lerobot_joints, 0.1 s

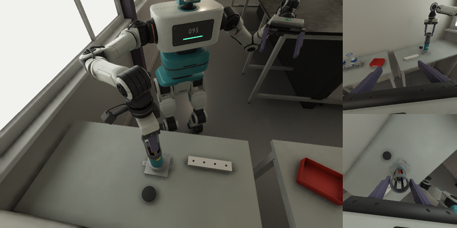R joints 95 42 -78 70 -92 106 109, 555 -313 1009, 0 0 -100, -99 -16 0, 68. L joints -12 48 65 134 -72 89 -14, 352 331 1113, 70 -57 -42, -62 -78 2, 128. Torso joints 334. Base. Camera 842 -303 1487, -61 15 -78, 29 96 -4
{"right_j1.pos": 95.3, "right_j2.pos": 41.6, "right_j3.pos": -77.8, "right_j4.pos": 69.9, "right_j5.pos": -91.6, "right_j6.pos": 106.3, "right_j7.pos": 109.4, "right_grip.pos": 53, "left_j1.pos": -12.4, "left_j2.pos": 47.6, "left_j3.pos": 65.2, "left_j4.pos": 134.1, "left_j5.pos": -71.6, "left_j6.pos": 88.5, "left_j7.pos": -13.6, "left_grip.pos": 100, "t1.pos": 333.9, "forward.pos": 0.0, "left.pos": 0.0, "turn_left.pos": 0.0}

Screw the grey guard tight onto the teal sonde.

{"right_j1.pos": 95.2, "right_j2.pos": 41.6, "right_j3.pos": -77.7, "right_j4.pos": 69.9, "right_j5.pos": -91.7, "right_j6.pos": 106.4, "right_j7.pos": 82.5, "right_grip.pos": 53, "left_j1.pos": -12.4, "left_j2.pos": 47.6, "left_j3.pos": 65.2, "left_j4.pos": 134.1, "left_j5.pos": -71.6, "left_j6.pos": 88.5, "left_j7.pos": -13.6, "left_grip.pos": 100, "t1.pos": 333.9, "forward.pos": 0.0, "left.pos": -0.1, "turn_left.pos": 0.0}
